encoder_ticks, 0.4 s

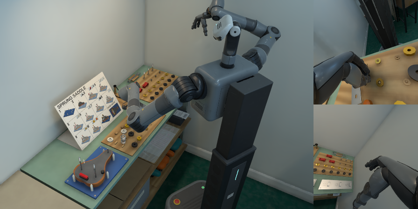R joints 61 87 -32 123 80 -85 53, 551 -254 497, 0 0 -100, 100 0 0, 96, tips 17 -13 122, 29 106 123, 6 107 125, -18 107 121. L joints 19 43 -30 92 83 -92 -96, 446 228 35, -1 1 -100, 57 82 0, 8, tips 17 -36 123, 25 -59 125, 6 -61 125, -13 -40 59. Torso joints 756. Base. Camera -789 953 1287, 65 -44 -62, -54 -84 3
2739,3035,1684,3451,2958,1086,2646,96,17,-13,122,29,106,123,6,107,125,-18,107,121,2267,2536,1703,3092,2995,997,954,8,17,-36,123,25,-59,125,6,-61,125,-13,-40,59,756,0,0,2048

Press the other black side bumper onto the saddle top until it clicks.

2741,3034,1683,3451,2958,1084,2647,96,17,-13,122,29,106,124,6,107,125,-18,107,121,2229,2605,1764,3165,3045,957,963,0,20,-60,113,24,-45,120,6,-47,119,-13,-41,57,756,0,0,2048
